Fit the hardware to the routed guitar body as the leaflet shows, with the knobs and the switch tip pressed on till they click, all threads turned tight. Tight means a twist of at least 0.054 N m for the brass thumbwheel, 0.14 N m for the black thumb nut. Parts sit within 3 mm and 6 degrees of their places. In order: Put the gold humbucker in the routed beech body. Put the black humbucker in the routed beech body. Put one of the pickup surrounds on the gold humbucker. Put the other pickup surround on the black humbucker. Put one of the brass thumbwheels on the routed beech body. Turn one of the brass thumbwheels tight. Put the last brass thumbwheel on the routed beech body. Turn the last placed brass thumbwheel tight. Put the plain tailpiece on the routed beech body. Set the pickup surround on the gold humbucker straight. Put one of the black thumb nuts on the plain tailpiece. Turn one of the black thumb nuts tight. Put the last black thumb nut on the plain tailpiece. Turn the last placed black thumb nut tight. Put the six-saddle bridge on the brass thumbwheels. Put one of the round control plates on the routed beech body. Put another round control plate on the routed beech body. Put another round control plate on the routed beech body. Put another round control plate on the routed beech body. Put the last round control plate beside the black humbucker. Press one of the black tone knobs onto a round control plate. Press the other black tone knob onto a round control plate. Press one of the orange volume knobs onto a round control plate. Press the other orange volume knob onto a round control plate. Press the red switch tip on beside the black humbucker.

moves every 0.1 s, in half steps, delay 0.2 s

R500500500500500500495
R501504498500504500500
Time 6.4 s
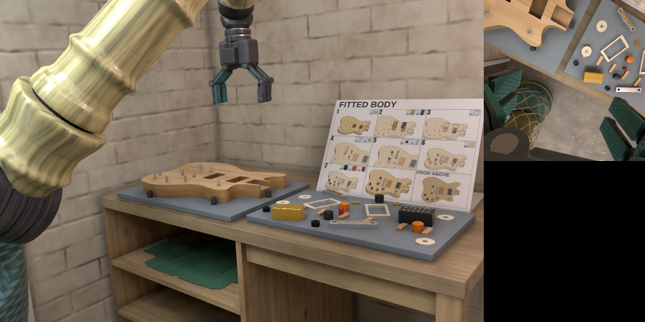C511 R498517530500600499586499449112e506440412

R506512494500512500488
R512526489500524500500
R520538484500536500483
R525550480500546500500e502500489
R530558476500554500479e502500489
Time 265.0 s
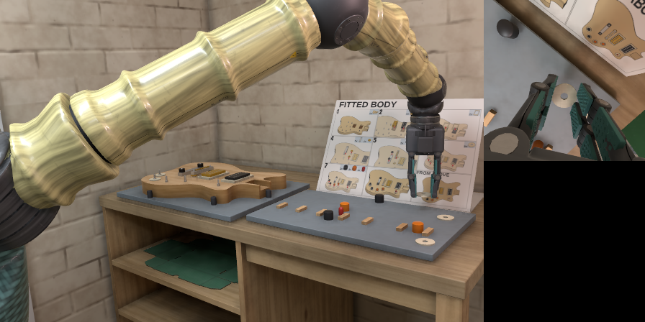C511 R600569513500600500594500467031e529474422

R409478543499502502500e477462509
R407494547499504502500e478468515
R406500548e477470521
R404500547500502500500e476470522
R404496547500504500500e474472526
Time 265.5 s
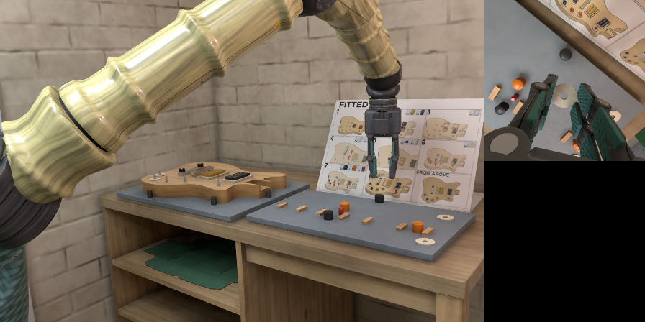C511 R576563524500600500593500464031e522463425

R404496547e473472530
R404500547499502502500e472474532
R407500547e471476534
R407500547500504500500e469476537
R404498547e468476539
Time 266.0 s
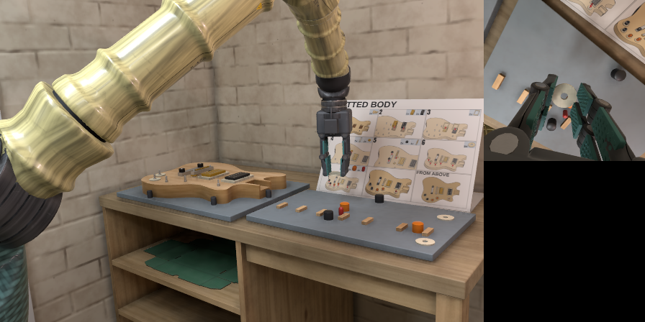C511 R550563537501600499593499462031e514455434

R404498547502502501500
R407498547501502503500
R407498547499504502500
R406500548500504500500e462484544
R404500547e463488542
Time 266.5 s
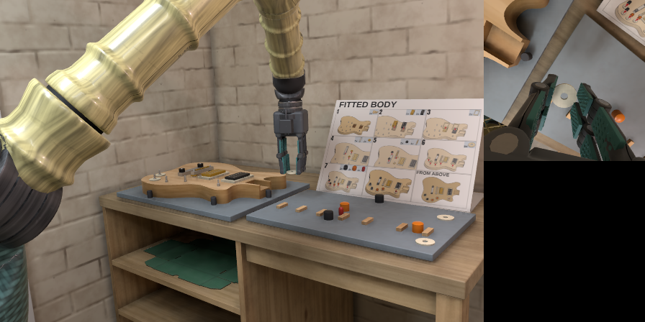C511 R524563550500600499591499459031e503449446

R406498546500502500500e460488543
R407498547
R407500547502504501500
R405500546
R406498546499502502500e455494547
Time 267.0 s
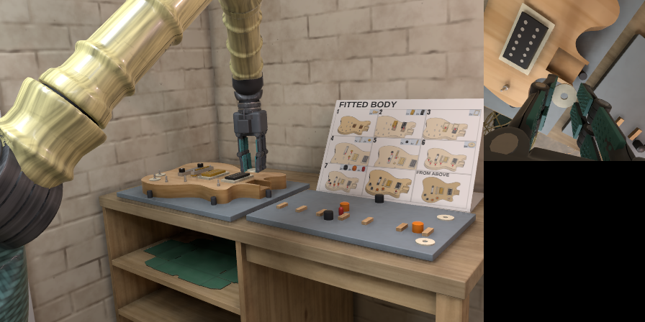C511 R498563563501600499590499456031e491445459

R407498547499502502500e457498548
R407502547500504500500e452500548
R405500546
R407498547502502501500
R406498548502504501500
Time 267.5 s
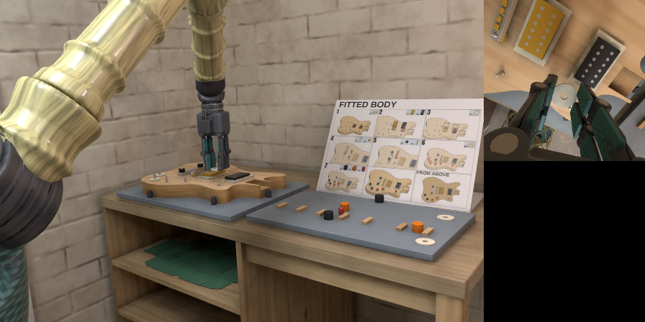C511 R472563575501600499589498454031e477444472

R407502547e448506547
R408502545500502500500e452510545
R420504538500504500500
R434506531
R455508521
